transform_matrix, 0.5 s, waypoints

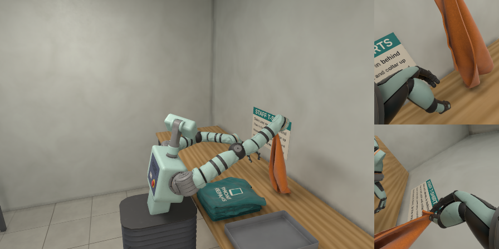R 728 -52 438, 39 34 -86, 33 82 47, 0, tips 14 37 103, 19 48 105, 4 42 102. L 687 93 185, 20 -35 -92, -97 7 -24, 45, tips 13 -11 105, 18 -68 105, 4 -69 106. Base. Camera -208 -1281 960, 27 91 -31, 96 -29 -1
right matrix: -0.860 0.327 0.390 0.728 0.465 0.819 0.337 -0.052 -0.209 0.472 -0.857 0.438; gripper: 0.000; thumb: 0.014 0.037 0.103; index: 0.019 0.048 0.105; middle: 0.004 0.042 0.102
left matrix: -0.143 -0.970 0.198 0.687 -0.935 0.066 -0.349 0.093 0.325 -0.235 -0.916 0.185; gripper: 0.045; thumb: 0.013 -0.011 0.105; index: 0.018 -0.068 0.105; middle: 0.004 -0.069 0.106
base: 0.000 0.000 0.000

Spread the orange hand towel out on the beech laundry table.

right matrix: -0.861 0.327 0.390 0.727 0.464 0.819 0.337 -0.052 -0.209 0.471 -0.857 0.438; thumb: 0.015 0.054 0.095; index: 0.017 0.035 0.099; middle: 0.004 0.041 0.102
left matrix: 0.084 -0.959 0.272 0.690 -0.871 -0.203 -0.447 0.076 0.484 -0.199 -0.852 0.187; gripper: 0.042; thumb: 0.013 -0.014 0.105; index: 0.018 -0.066 0.105; middle: 0.004 -0.068 0.106
